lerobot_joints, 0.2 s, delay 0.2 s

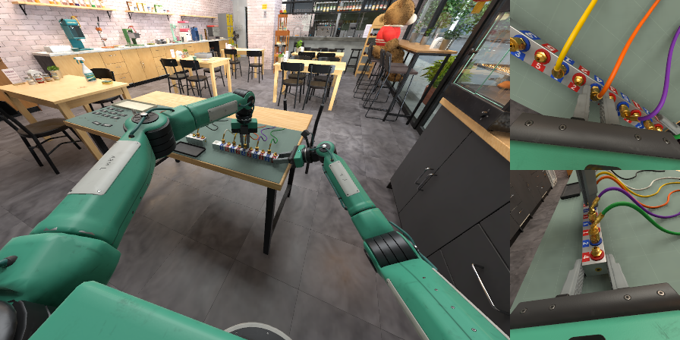R joints 57 3 -36 56 -91 65 -61, 769 89 20, 12 92 -38, 99 -13 0, 35. L joints 95 22 -96 47 -84 90 42, 795 249 50, -1 0 -100, 30 -95 0, 15. Torso joints 475. Camera 139 23 473, 74 20 -64, 26 -97 0
{"right_j1.pos": 57.0, "right_j2.pos": 3.4, "right_j3.pos": -35.9, "right_j4.pos": 56.3, "right_j5.pos": -91.3, "right_j6.pos": 65.0, "right_j7.pos": -60.8, "right_grip.pos": 32, "left_j1.pos": 94.8, "left_j2.pos": 22.4, "left_j3.pos": -96.3, "left_j4.pos": 47.2, "left_j5.pos": -83.6, "left_j6.pos": 89.9, "left_j7.pos": 42.0, "left_grip.pos": 13, "t1.pos": 475.4}

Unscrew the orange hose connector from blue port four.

{"right_j1.pos": 57.0, "right_j2.pos": 3.5, "right_j3.pos": -35.8, "right_j4.pos": 56.4, "right_j5.pos": -91.2, "right_j6.pos": 65.1, "right_j7.pos": -60.8, "right_grip.pos": 22, "left_j1.pos": 94.7, "left_j2.pos": 22.3, "left_j3.pos": -95.8, "left_j4.pos": 47.2, "left_j5.pos": -84.2, "left_j6.pos": 90.2, "left_j7.pos": 35.4, "left_grip.pos": 27, "t1.pos": 475.5}
